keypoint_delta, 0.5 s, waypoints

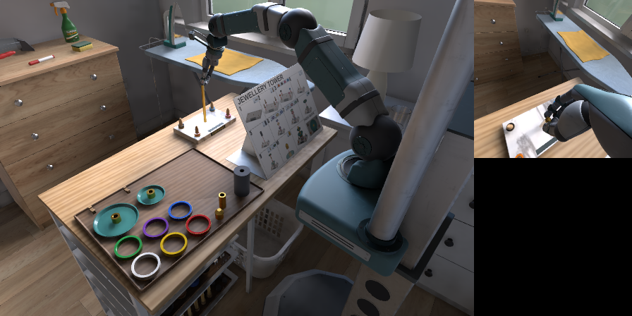R -136 504 1148, -35 87 -34, 9 39 91, 2, tips 15 37 124, 24 58 125, 6 50 124. Base. Camera 1534, 0 61 79, 100 0 0

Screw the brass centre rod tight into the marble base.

R535516462414466590435472558t500513495i498494498m500495498 B500500500
